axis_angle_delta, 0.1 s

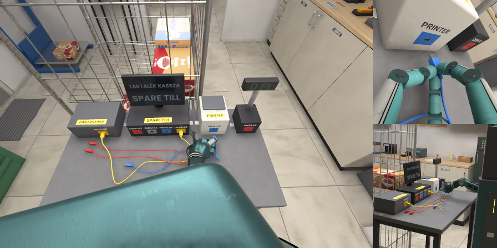R 271 402 51, 77 48 -42, 59 -78 20, 5, tips 0 -6 150, 12 7 153, -11 6 154. Base. Head 74 54. Camera 49 70 724, 16 56 -81, 96 -27 0

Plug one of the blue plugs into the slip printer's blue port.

position: 0.4 0.6 -0.3; rotation: 0.43 -0.77 -0.47 3.2; gripper: 0.0; thumb: 0.0 0.1 0.0; index: -1.0 -0.6 -0.5; middle: 1.0 -0.6 -0.5
base: 0.0 0.0 0.0
head: -0.1 0.0
